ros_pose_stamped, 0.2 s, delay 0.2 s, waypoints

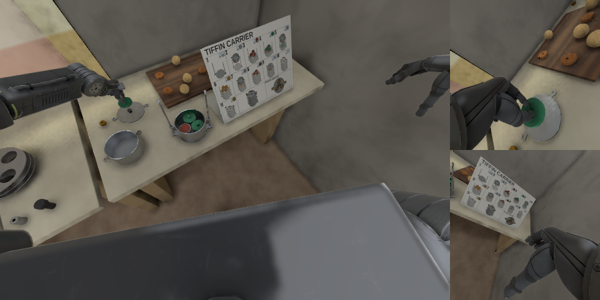R 323 -466 336, 0 0 -100, 100 0 0, 81, tips 13 -11 103, 18 89 104, 3 90 105, -11 90 102, -24 88 86. L 671 311 109, 0 0 -100, -100 -9 0, 2, tips 13 -29 104, 13 -50 105, 5 -38 53, -9 -36 47, -18 -35 43. Base. Camera 116 -12 615, 45 -8 -89, -17 -98 0
right_pose: {position: {x: 0.3226, y: -0.4661, z: 0.3361}, orientation: {x: -0.707, y: -0.707, z: 0.001, w: 0.002}}
right_gripper: {position: 0.0806}
right_thumb: {thumb_x: 0.0126, thumb_y: -0.0105, thumb_z: 0.1032}
right_index: {index_x: 0.0177, index_y: 0.0890, index_z: 0.1043}
right_middle: {middle_x: 0.0033, middle_y: 0.0896, middle_z: 0.1053}
right_ring: {ring_x: -0.0105, ring_y: 0.0899, ring_z: 0.1022}
right_little: {little_x: -0.0237, little_y: 0.0878, little_z: 0.0858}
left_pose: {position: {x: 0.6711, y: 0.3111, z: 0.1090}, orientation: {x: -0.738, y: 0.675, z: -0.001, w: 0.001}}
left_gripper: {position: 0.0019}
left_thumb: {thumb_x: 0.0129, thumb_y: -0.0293, thumb_z: 0.1041}
left_index: {index_x: 0.0134, index_y: -0.0499, index_z: 0.1050}
left_middle: {middle_x: 0.0053, middle_y: -0.0377, middle_z: 0.0531}
left_ring: {ring_x: -0.0086, ring_y: -0.0358, ring_z: 0.0469}
left_little: {little_x: -0.0182, little_y: -0.0347, little_z: 0.0427}
base: {forward: 0.0000, left: 0.0000, turn_left: 0.000}

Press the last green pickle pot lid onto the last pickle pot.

right_pose: {position: {x: 0.3213, y: -0.4661, z: 0.3365}, orientation: {x: -0.707, y: -0.707, z: 0.000, w: 0.001}}
left_pose: {position: {x: 0.6897, y: 0.2749, z: 0.1287}, orientation: {x: -0.738, y: 0.675, z: -0.001, w: 0.002}}
left_gripper: {position: 0.0000}
left_thumb: {thumb_x: 0.0144, thumb_y: -0.0397, thumb_z: 0.1011}
left_index: {index_x: 0.0148, index_y: -0.0397, index_z: 0.1015}
left_middle: {middle_x: 0.0052, middle_y: -0.0377, middle_z: 0.0530}
left_ring: {ring_x: -0.0080, ring_y: -0.0345, ring_z: 0.0481}
left_little: {little_x: -0.0177, little_y: -0.0340, little_z: 0.0434}
base: {forward: 0.0003, left: 0.0000, turn_left: 0.000}
